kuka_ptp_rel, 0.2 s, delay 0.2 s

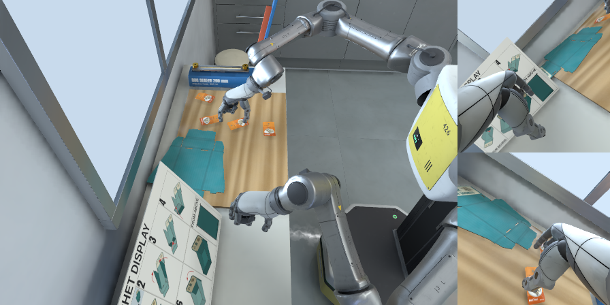R joints 74 65 -71 95 -117 53 -122, 703 -215 74, 8 13 -99, 100 1 8, 48, tips 11 7 134, 16 95 135, 7 47 81, -11 44 71. L joints 43 50 -27 128 44 -96 44, 626 237 140, 9 6 -99, -97 22 -8, 50, tips 11 -6 134, 16 -97 136, 7 -47 80, -11 -43 71. Torso joints 583. Base. Camera 623 670 932, 7 -64 -76, -100 -8 -3

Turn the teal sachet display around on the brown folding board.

R: PTP_REL {A1 1.52, A2 -5.31, A3 0.70, A4 -11.03, A5 4.80, A6 1.56, A7 -4.09}
R: GRIP(47.8)
L: PTP_REL {A1 3.90, A2 -4.56, A3 -4.47, A4 -7.64, A5 -2.58, A6 5.14, A7 -4.62}
L: GRIP(44.1)
L: SET_thumb({thumb_x 0.2, thumb_y -0.2, thumb_z -0.7})
L: SET_index({index_x -0.5, index_y 1.0, index_z -0.7})
L: SET_ring({ring_x -1.0, ring_y 0.0, ring_z -0.1})
